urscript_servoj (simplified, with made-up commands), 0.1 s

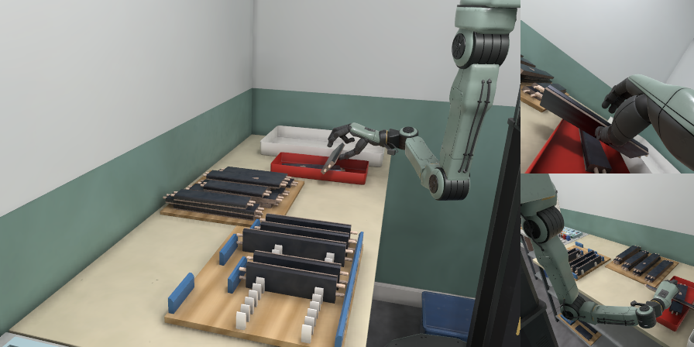R joints 74 1 104 78 -69 -72, 440 -381 926, 74 -9 -67, 67 -8 74, 43, tips 20 24 148, 31 87 150, 8 87 150, -13 48 80. Torso joints 631. Base. Camera 416 1432 1443, 16 -93 -33, -98 -18 2
servoj([1.2897, 0.0192, 1.8083, 1.3698, -1.2072, -1.2562])
rq_move(160)
set_thumb([0.020, 0.024, 0.148])
set_index([0.031, 0.087, 0.150])
set_middle([0.008, 0.087, 0.150])
set_ring([-0.013, 0.048, 0.080])
set_torso([0.631])
set_base([0.000, 0.000, 0.0000])

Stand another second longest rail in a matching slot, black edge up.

servoj([1.2288, 0.0688, 1.8930, 1.1214, -1.2709, -1.0424])
rq_move(163)
set_thumb([0.019, 0.026, 0.148])
set_middle([0.008, 0.087, 0.149])
set_base([0.000, 0.000, -0.0001])
